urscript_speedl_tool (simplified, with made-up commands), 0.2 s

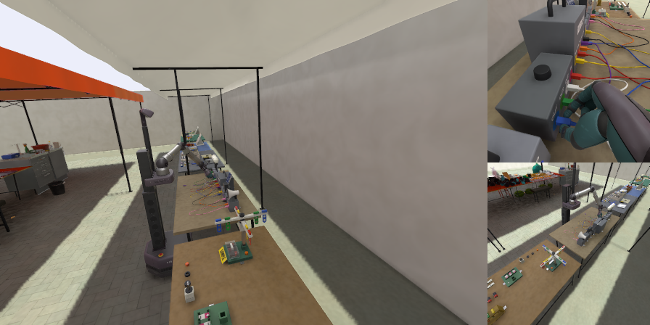R -414 826 2353, 59 80 13, 21 0 -98, 3, tips 14 34 123, 17 60 125, 7 45 62, -10 43 56, -22 42 51. Base. Camera 882, -1 27 96, 100 5 0

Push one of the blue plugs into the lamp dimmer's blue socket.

speedl(in_tool([0.000, 0.000, 0.000, 0.00, 0.00, 0.00]), a=5)
rq_move(250)
set_thumb([0.000, 0.000, 0.000])
set_index([0.000, 0.000, 0.000])
set_middle([0.000, 0.000, 0.000])
set_ring([0.000, 0.000, 0.000])
set_little([0.000, 0.000, 0.000])
set_base([0.000, 0.000, 0.00])
